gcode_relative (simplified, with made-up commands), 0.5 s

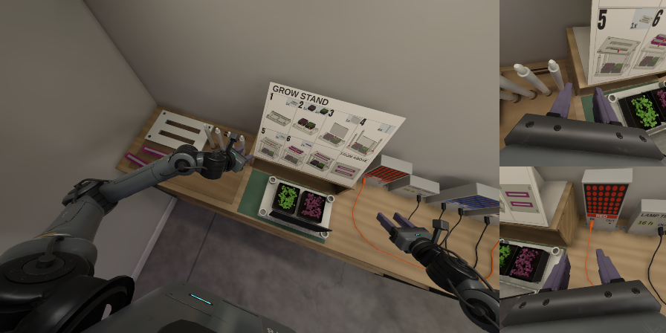R 437 -428 205, 66 24 -71, 34 -94 0, 50. L 492 140 212, 65 -25 -72, -36 -93 0, 40. Base. Head 20 69. Camera 213 19 854, 34 12 -93, 34 -94 0

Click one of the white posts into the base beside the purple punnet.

T2 G91 G1 X26.9 Y48.0 Z-5.7 A-0.3 B-1.1 C9.9 S40.3
